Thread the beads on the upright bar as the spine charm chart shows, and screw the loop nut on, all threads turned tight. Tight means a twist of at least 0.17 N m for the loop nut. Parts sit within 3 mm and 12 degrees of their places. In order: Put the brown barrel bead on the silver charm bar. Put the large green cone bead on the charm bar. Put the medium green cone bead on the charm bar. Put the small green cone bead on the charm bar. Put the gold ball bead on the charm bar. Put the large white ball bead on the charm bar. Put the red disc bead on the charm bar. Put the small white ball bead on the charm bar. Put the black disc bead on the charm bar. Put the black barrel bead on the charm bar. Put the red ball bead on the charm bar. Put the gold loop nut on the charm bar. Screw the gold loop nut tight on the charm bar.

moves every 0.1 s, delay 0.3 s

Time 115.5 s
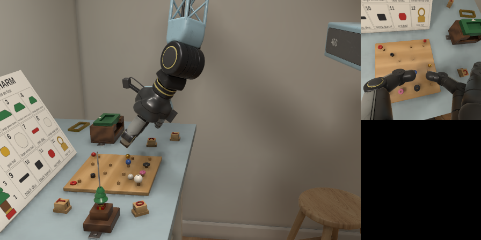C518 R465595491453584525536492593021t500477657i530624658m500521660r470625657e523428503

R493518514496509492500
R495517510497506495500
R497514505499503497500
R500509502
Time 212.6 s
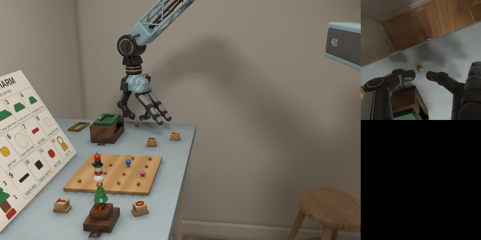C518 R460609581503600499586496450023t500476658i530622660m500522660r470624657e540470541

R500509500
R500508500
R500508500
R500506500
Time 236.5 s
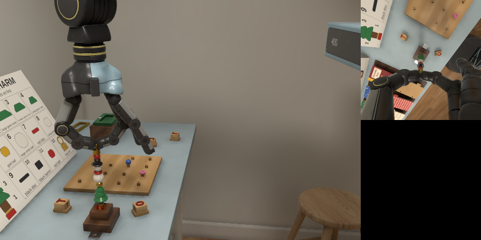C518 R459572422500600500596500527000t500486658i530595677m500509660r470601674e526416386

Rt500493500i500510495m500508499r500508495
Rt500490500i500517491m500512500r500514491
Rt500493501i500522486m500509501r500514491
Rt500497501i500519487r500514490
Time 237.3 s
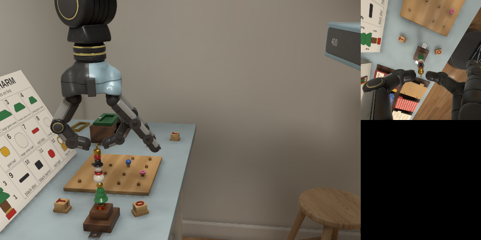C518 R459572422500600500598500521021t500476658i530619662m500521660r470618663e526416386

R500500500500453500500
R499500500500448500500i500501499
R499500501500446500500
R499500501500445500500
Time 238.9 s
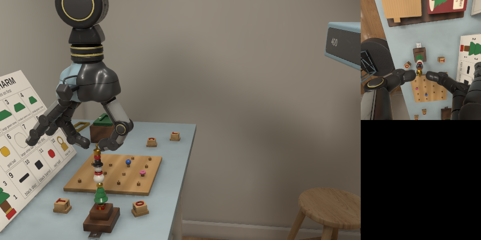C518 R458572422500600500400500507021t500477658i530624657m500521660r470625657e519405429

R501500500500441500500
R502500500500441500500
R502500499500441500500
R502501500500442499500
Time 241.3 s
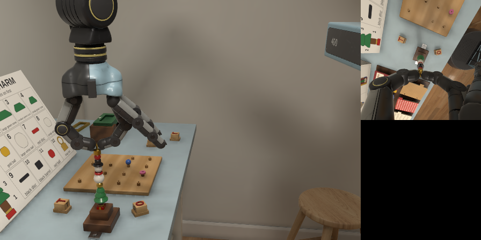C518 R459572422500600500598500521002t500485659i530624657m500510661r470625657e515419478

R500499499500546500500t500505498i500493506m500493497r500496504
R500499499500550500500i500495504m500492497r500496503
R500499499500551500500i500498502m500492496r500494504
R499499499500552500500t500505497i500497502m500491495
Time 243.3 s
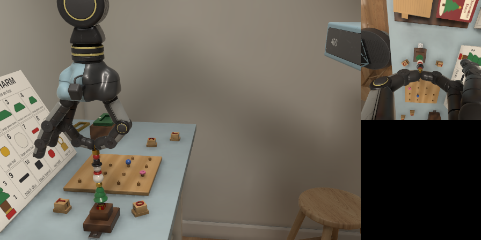C518 R457572422500600500404500529000t500487658i530602672m500508660r470602673e520406423

R501500500500557500500
R501499500500557500500t500513492i500496502m500478485r500497502
R502499500500557500500
R501500500500556500500
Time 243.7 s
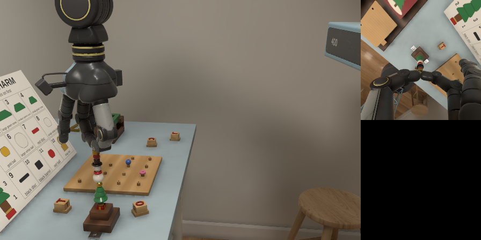C518 R458572423500600500458500591000t500487658i530599674m500508660r470599674e522407411

R501500499500555500500i500498501r500498501
R501500499500554500500
R501500499500553500500
R500500499500551500500t500510494m500483489
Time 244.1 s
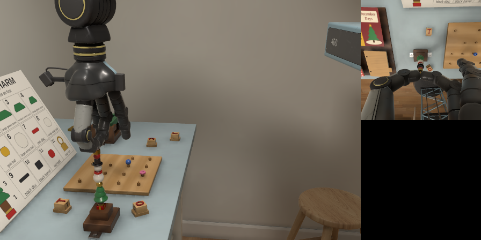C518 R458572423500600500537500593000t500487658i530596676m500508660r470596676e524411399

R500500499500543500500t500503498m500494497
R500500499500534500500t500499500i500501500m500499500r500501500
R501500501500519500500m500501500
R500500501500507500500t500499500
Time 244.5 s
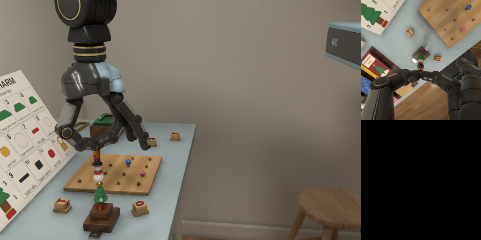C518 R459572422500600500590500543000t500487658i530595676m500508660r470595676e526415388

Rm500501499
Rt500497499i500499500m500502499
Rt500493499i500509495m500508499r500509495
Rt500488500i500516491m500512499r500515491
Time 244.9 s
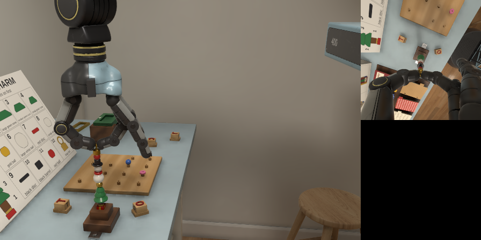C518 R459572422501600500598500520002t500485658i530596676m500510661r470596676e526417385

Rt500492500i500518489m500509500r500516490
Rt500497500i500516489r500516489
R500500501500498500500i500514489r500515489
R500500501500488500500i500510492r500511491
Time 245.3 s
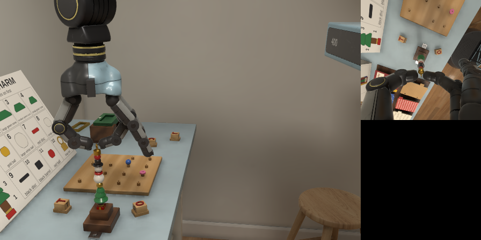C518 R459572422501600500598500521014t500480657i530603672m500517660r470603673e526417385

R500500501500475500500t500501501i500507495m500500501
R500500500500461500500r500502498
R500500500500452500500m500499500r500503497
R500500501500448500500r500503497
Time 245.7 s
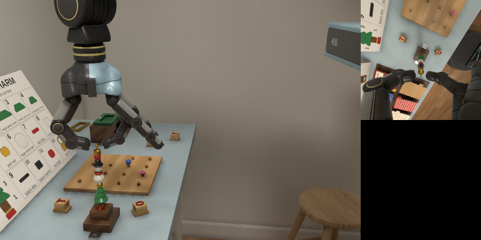C518 R459572422501600500596499527022t500476657i530621660m500521660r470623659e526416386

R500499501500447500500i500502498r500505496
R499500501500446500500
R499499500500444500500r500505496
R499500500500444500500r500504496
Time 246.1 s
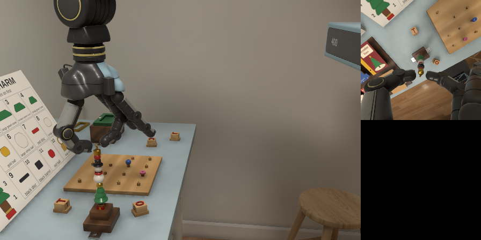C518 R458572422500600500562500579021t500477658i530623659m500521660r470620661e524412396

R499500500500444500500r500502498
R499500500500443500500
R499500500500442499500
R500500500500442499500
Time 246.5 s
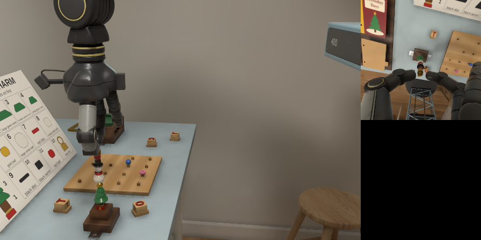C518 R458572422500600501477499597021t500477658i530623659m500521660r470624657e522407411

R500500500499441500500
R500499499499441500500
R500499499500441500500
R500500499500441499500
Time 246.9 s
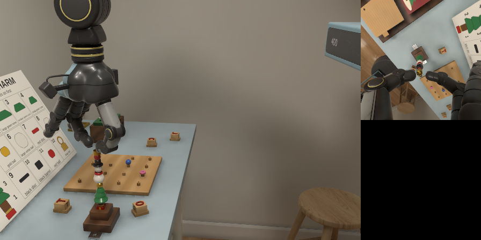C518 R458573422500600501412500548021t500477658i530623659m500521660r470625657e520406423

R501501499500441499500
R501500500500441500500
R501500500500441500500
R501500500500441500500
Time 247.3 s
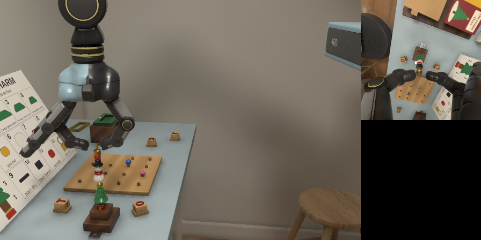C518 R458572421500600500403500476021t500477658i530623659m500521660r470625657e519406432

R501500500500441499500
R502500500500442499500
R502500500499443500500
R501501500499445500500
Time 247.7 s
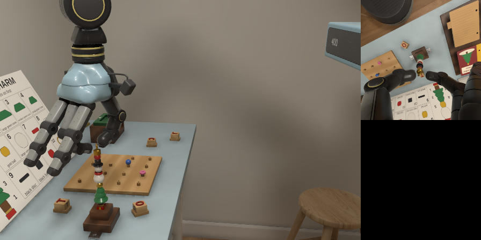C518 R458572421500600501455500411021t500477658i530623659m500521660r470625657e518407444

R501500501500446500500
R501500500500447500500
R501500500500448500500
R500500502500449500500
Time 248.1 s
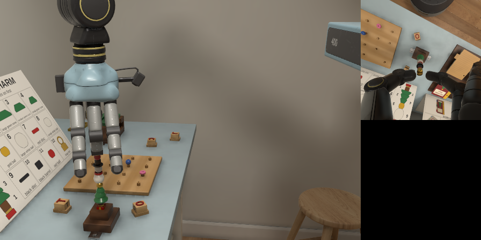C518 R458572421500600500534500406021t500477658i530623659m500521660r470625657e517410457

R501501502500449500500
R501501501500451499500t500502500i500502498m500498500
R500500500500458499500t500505500m500495500
R499500501500467500500
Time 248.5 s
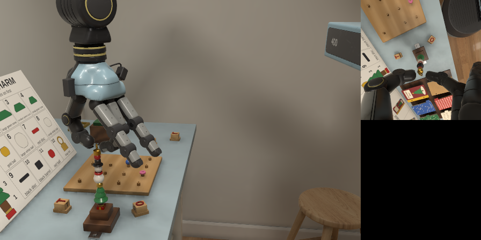C518 R458572422500600500589500455021t500477658i530623659m500521660r470625657e516414469

R500500500500481500500t500504500i500502498m500495500
R501500500500493500500t500504500m500495500
Rm500495500
Rt500504500m500495500
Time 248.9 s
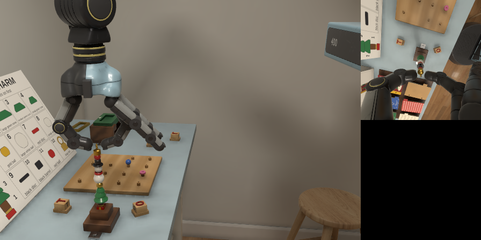C518 R458572422500600500599500515014t500480658i530622659m500517660r470625657e515419478

Rt500504499m500495500
Rt500505499m500495500
R500500500500504500500t500500499m500498499
R500500500500515500500t500505496i500501499m500491494r500496504
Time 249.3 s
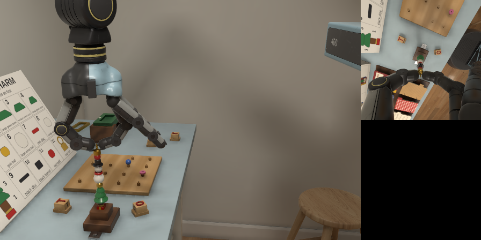C518 R459572422500600501598500521005t500484658i530622660m500512660r470625657e515419478

R500500499500528500500t500510493i500497502m500483488r500493506
R500500499500540500500t500513492i500493505m500480486r500493506
R500499499500547501500i500492506r500492506
R499499499500550501500t500513493i500495504m500480487r500492506
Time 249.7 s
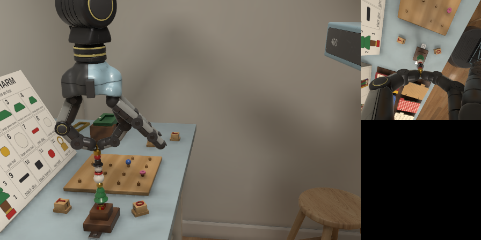C518 R459572422500600500600500507000t500486658i530621660m500509659r470623658e515418476

R500499499500551500500i500498501r500492506
R499499500500552500500t500512493r500492505
R499499500500553500500r500492505
R499499500500554500500i500502498r500492505
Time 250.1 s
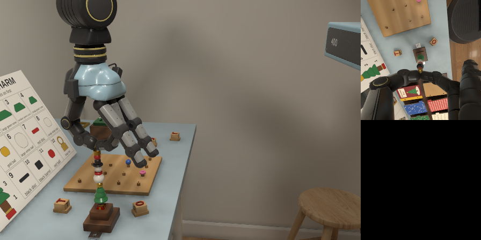C518 R459572421500600500583500444000t500487657i530608670m500508659r470614666e516413465

R499499500500556500500m500479486r500492505
R499499500501557500500
R499499500501557500500
R499499500500558500500
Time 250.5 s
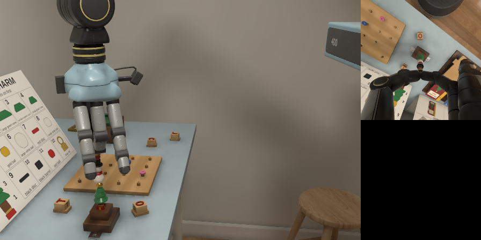C518 R458572421500600500530499405000t500488657i530603673m500508659r470605671e517410457

R499500501500559500500
R499499501500560500500
R499499500500560500500
R500499501501559500500
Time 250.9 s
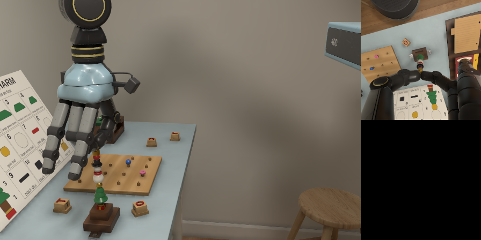C518 R458572421500600499442500419000t500487657i530602674m500508659r470600675e518406441

R500499502501559500500
R500499501500559500500
R500500501500560500500
R501500501500560500500
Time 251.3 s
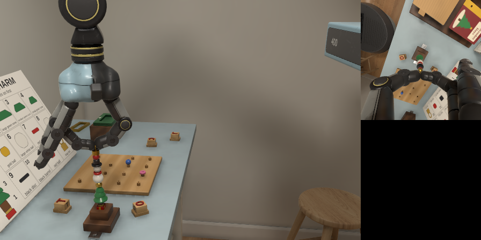C518 R457572422500600500402500480000t500487657i530602674m500508659r470600675e519406432

R501499500500559500500
R501499500500557500500
R501500501500557500500
R502500500500557500500
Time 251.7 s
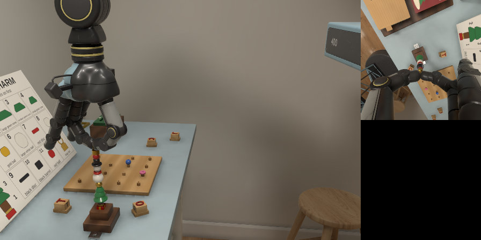C518 R458572422500600500428500569000t500487657i530602674m500508659r470600675e521406417

R502500500500557500500
R501500499500556500500
R501500500500555500500
R501500499500553500500
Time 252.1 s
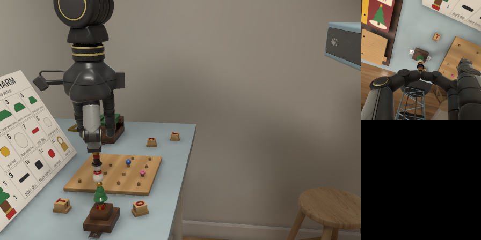C518 R458572423500600500492500600000t500487657i530602674m500508659r470599675e522408408

R501500499501552500500
R500500499500550500500t500508496i500504498m500485491
R500500499500542501500t500502499i500501499m500496498
R500500500500531501500t500499500i500499500m500499500
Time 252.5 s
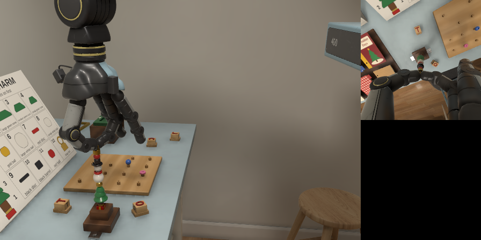C518 R459572422501600500572500570000t500487657i530602674m500508660r470599675e525413392

R501500500500517500500i500499501m500501500
R500500500t500499499i500496502
Ri500497502m500501499
Rt500496499i500503499m500504499r500505497
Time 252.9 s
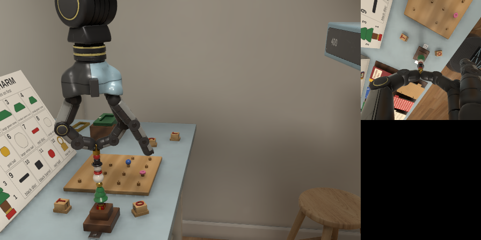C518 R459572422500600500597500522000t500486658i530602674m500510660r470599675e526416386

Rt500492500i500514492m500509499r500513492
Rt500489501i500517489m500511500r500514491
Rt500494501i500510493m500507501r500514490
Ri500512490r500512491
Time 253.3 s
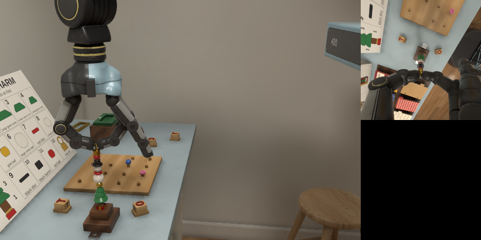C518 R459572422500600500598500521006t500484657i530603674m500512660r470602674e526417386

R500500500500496500500i500509493r500510492
R500500500500487500500i500509493r500507494
R500500501500475500500
R500500501500462500500i500502498
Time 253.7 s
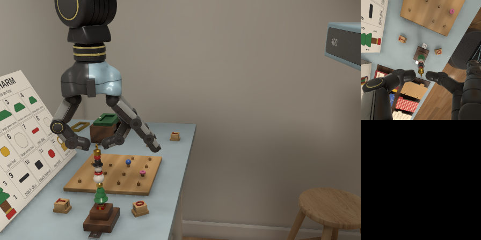C518 R459572422500600500598500521022t500476658i530617663m500521660r470619662e526416386

R500500501501454500500r500501499
R500500501500450500500i500502498r500501499
R500500501500448500500i500504497
R499500501500446500500
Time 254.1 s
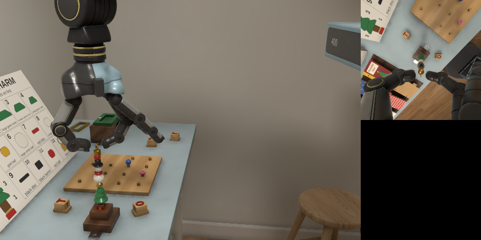C518 R458572422500600500581500559022t500476658i530622659m500521660r470624658e525413393

R499499501500446500500i500502498
R499499500500446500500
R499500500500445500500
R499500500500445500500
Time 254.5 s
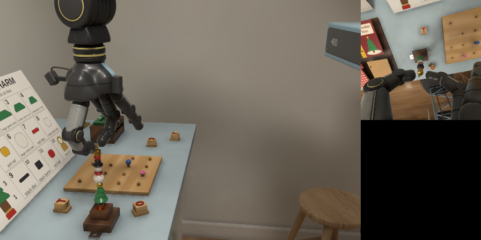C518 R458573422500600500528500596022t500476658i530624658m500521660r470625657e523410402

R500500500500445499500
R500500500500445499500
R500500500500445500500
R499500499500446500500
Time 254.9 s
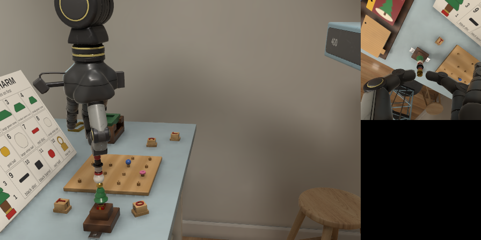C518 R458573422500600500444499583022t500476658i530625657m500521660r470625657e521406416

R500499499500447500500t500502500m500498500
R500500499500455499500t500505500m500495500
R500500500499467499500t500505500m500495500
R500500500499482500500t500504500m500495500
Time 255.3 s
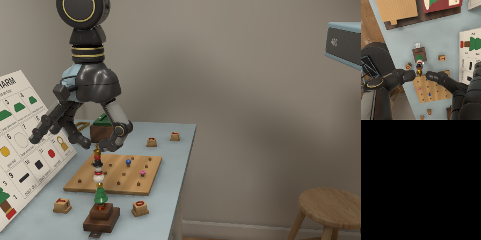C518 R457573422500600501402500518022t500476658i530625657m500521660r470625657e520406427

Rt500504500m500495500
R501499500500499500500m500495500
Rt500504500m500495500
R500500500t500504500m500495500
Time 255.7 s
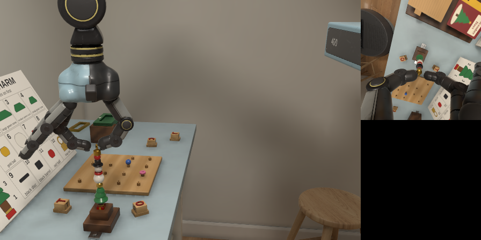C518 R457573422500600500403500478012t500481658i530625657m500516660r470625657e519406432

Rt500504500m500495500
Rt500500499m500499499
Rt500504496i500497503m500491494r500497503
Rt500509494i500493506m500484489r500493506
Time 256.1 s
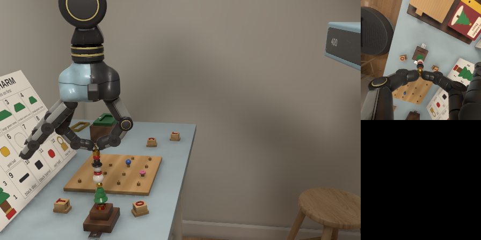C518 R457572422500600500403500477002t500485658i530625657m500510661r470625657e519406433

Rt500513492i500493506m500479486r500493506
R500500500i500492506m500481487r500492506
R500502500t500513493i500492506m500480487r500492506
R500504500500503500500i500492506r500492506
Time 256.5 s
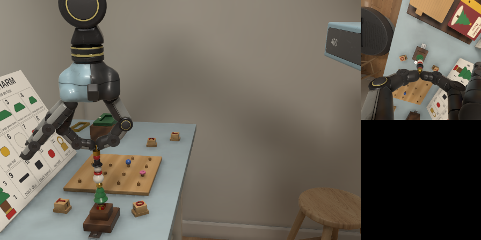C518 R458572422500600500403500477000t500486657i530621661m500508659r470621660e519406433

R500504501500512500500i500492505r500492505
R500504501500525500500i500492505r500492505
R501503501500540500500i500492505r500492505
R501503500500550500500i500492505r500492505
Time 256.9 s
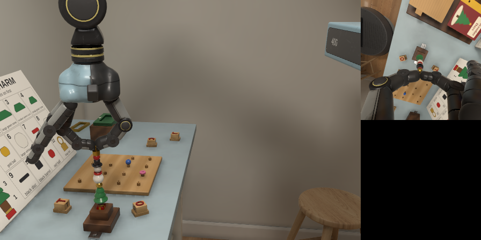C518 R457573422500600500402500478000t500487657i530613667m500507659r470613667e519406432

R501503500500555500500r500492504
R501503501500556500500
R501503501500556500500
R501503500500556500500r500496501
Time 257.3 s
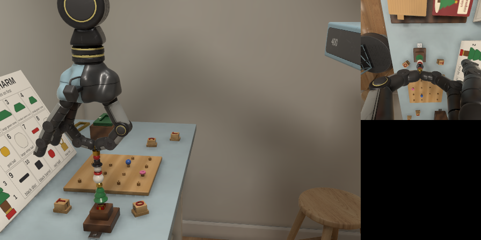C518 R457573422500600500407500536000t500487657i530602674m500508659r470602673e520406422

R501503500500556500500
R501503500499556500500
R501503500499556500500
R501503500500556500500
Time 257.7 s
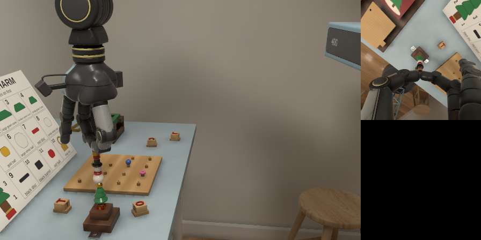C518 R458573422500600500460500592000t500487657i530600675m500508659r470595676e521408411

R501503499500555500500
R501503499500554500500
R501503499500553500500e505515468
R500503499500551500500
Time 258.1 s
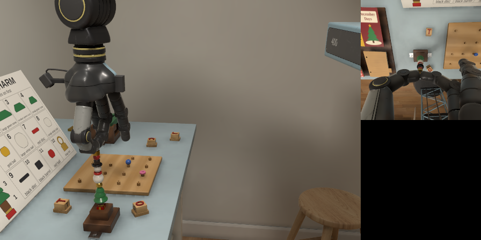C518 R458573423500600500537500593000t500487657i530600675m500508659r470594676e523411399

R500503498500544500500
R500503499500535500500t500511494m500482489
R500501500500521500500t500504498m500492496
R500499499t500499500m500499500
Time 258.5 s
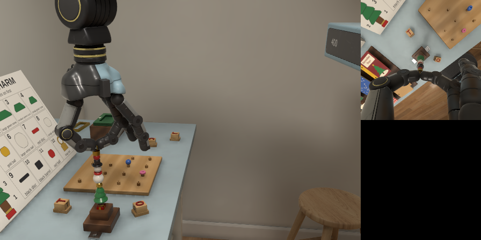C518 R459573422500600500585500552000t500487657i530600675m500508659r470594676e525415390

R500498500m500500499
R500499501t500499500m500501500
hold
Rt500498500i500503498m500503500r500504498
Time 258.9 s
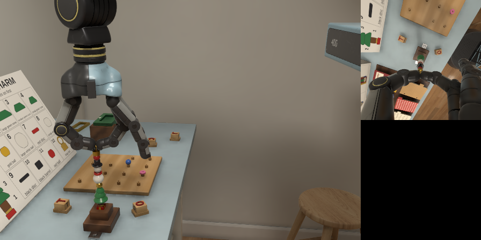C518 R459573422500600500598499521000t500485657i530600675m500509660r470594676e526417385

Rt500493500i500508495m500508499r500510495
Rt500488501i500514491m500513500r500516492
R500500501500501500500t500492500i500516490m500509500r500521488
Rt500497501i500515489r500515490
